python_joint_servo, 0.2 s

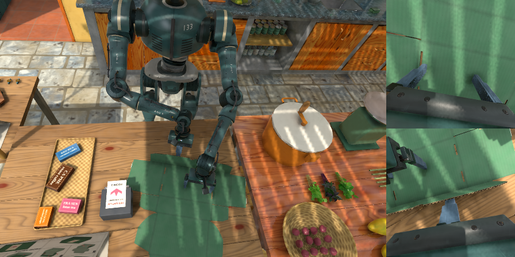R joints 62 0 -91 75 43 -81 89, 476 64 69, 34 -5 -94, -16 -99 0, 0. L joints 63 11 -80 35 68 -64 17, 616 165 16, 13 -2 -99, -15 -99 0, 110. Torso joints 485. Base. Camera 991 22 1023, -57 10 -81, 0 99 12
right.servo_j([1.077, -0.002, -1.583, 1.303, 0.743, -1.420, 1.552])
right.gripper.move(0.000)
left.servo_j([1.100, 0.198, -1.392, 0.612, 1.194, -1.112, 0.295])
left.gripper.move(0.110)
torso.move(0.485)
base.move(0.000, 0.000, 0.000)

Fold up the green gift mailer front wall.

right.servo_j([1.085, 0.005, -1.565, 1.230, 0.757, -1.378, 1.483])
left.servo_j([1.086, 0.182, -1.389, 0.570, 1.205, -1.095, 0.255])
